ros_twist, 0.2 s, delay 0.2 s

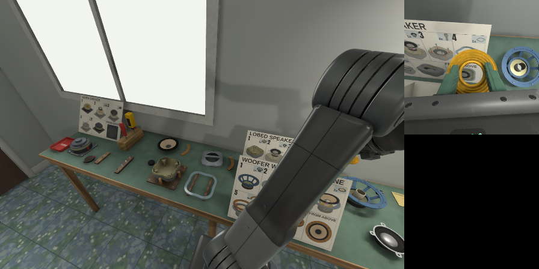R 549 -350 331, 58 11 -81, 17 -98 0, 43. Base. Camera -86 29 758, 76 27 -59, 34 -94 0

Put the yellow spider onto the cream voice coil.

twist: {linear: {x: 0.003, y: -0.002, z: -0.002}, angular: {x: 0.00, y: 0.00, z: 0.00}}
gripper: {position: 0.035}
cmd_vel: {linear: {x: -0.001, y: -0.278}, angular: {z: 0.01}}
